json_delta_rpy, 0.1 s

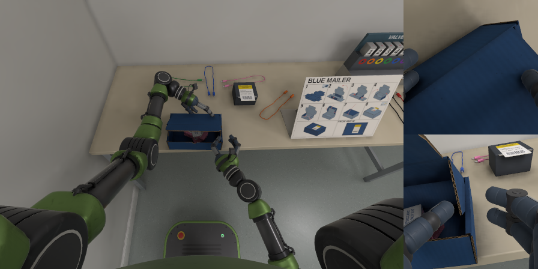R 478 -99 930, 98 -4 -18, -4 -100 -4, 31, tips 0 -25 145, 12 23 146, -12 23 146. L 647 -3 892, -4 -55 -84, -50 -71 49, 102, tips 0 60 145, 12 -58 147, -12 -59 147. Base. Head 0 58. Camera 102 0 1576, 53 0 -85, 0 -100 0

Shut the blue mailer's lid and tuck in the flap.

{"right": {"position": {"x": -7.9, "y": 5.3, "z": 10.3}, "rotation": {"roll": -6.1, "pitch": 0.1, "yaw": 2.0}}, "left": {"grip": 0.80}}
